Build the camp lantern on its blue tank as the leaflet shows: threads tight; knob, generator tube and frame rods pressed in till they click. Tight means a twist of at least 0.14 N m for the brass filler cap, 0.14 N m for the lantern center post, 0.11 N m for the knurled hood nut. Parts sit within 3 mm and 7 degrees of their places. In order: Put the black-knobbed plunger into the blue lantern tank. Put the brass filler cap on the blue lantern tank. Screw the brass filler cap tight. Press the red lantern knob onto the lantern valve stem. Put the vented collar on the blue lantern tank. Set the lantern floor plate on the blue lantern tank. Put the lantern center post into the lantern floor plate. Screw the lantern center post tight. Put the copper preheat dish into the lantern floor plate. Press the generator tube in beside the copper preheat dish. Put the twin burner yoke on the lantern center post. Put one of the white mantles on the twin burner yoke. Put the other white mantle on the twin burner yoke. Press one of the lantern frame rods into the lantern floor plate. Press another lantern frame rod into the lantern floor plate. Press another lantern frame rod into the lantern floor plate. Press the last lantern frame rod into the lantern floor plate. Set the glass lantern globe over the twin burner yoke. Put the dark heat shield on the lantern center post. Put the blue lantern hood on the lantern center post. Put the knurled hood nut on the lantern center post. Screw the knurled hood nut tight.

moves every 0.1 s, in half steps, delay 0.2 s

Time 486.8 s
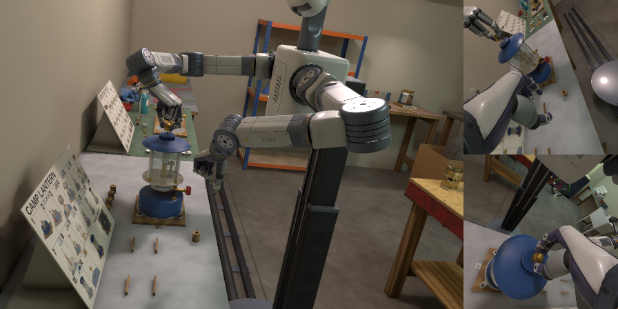C520 R459600576500600500599500488017t514530624i524562625m506562625r490543556l478542551e467557648 L502621513500600500540500408027t515482625i515424625m506457574r490460566l479461560e576548451

R502504501
R502508501
R501510498
R501512498
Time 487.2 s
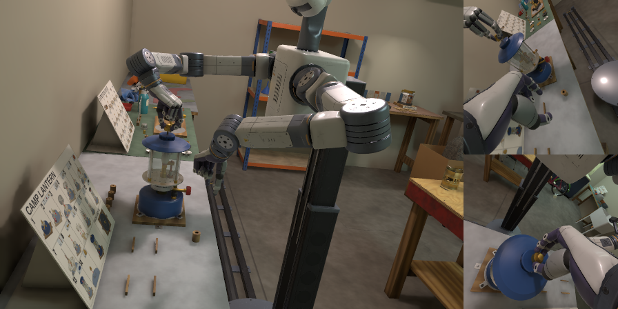C520 R460601576500600500599500488017t514530624i524562625m506562625r490543556l478542551e467558648 L502621513500600500540500408027t515482625i515424625m506457574r490460566l479461560e576548451

R500512500
hold
hold
hold
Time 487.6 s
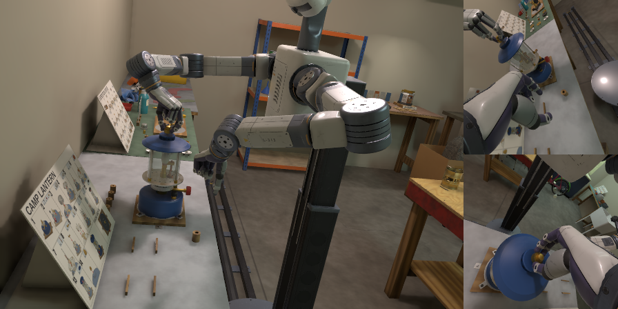C520 R460603576500600500599500488017t514530624i524562625m506562625r490543556l478542551e468559648 L502621513500600500540500408027t515482625i515424625m506457574r490460566l479461560e576548451

hold
R501500498500528500500
R501502498499560502500
R500502500499590502500e509506585
